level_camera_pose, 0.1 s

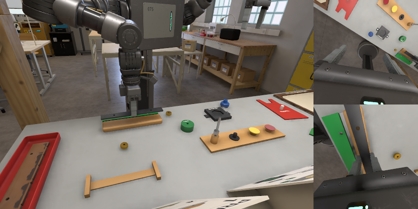R -87 340 551, 0 100 -1, 30 -1 -95, 27. L 408 29 762, 0 100 0, -81 0 -58, 110. Camera 414, 1 49 87, 100 -3 0
R478585388500600499530499405027 L602507440500600500419500442110

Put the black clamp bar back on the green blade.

R474585403500600500530500405000 L602507441500600500419500442110
